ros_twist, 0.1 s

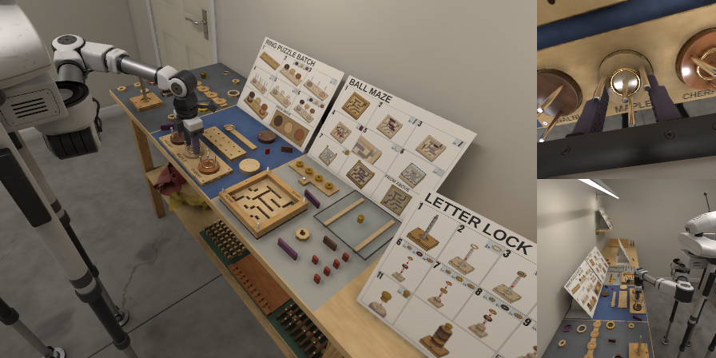R 563 48 44, 0 0 -100, -1 -100 0, 47. Base. Camera 181 -800 696, 49 57 -66, 78 -63 4

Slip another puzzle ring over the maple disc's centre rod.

twist: {linear: {x: 0.001, y: 0.001, z: 0.159}, angular: {x: 0.00, y: 0.00, z: 0.00}}
gripper: {position: 0.047}
cmd_vel: {linear: {x: 0.000, y: 0.000}, angular: {z: 0.00}}
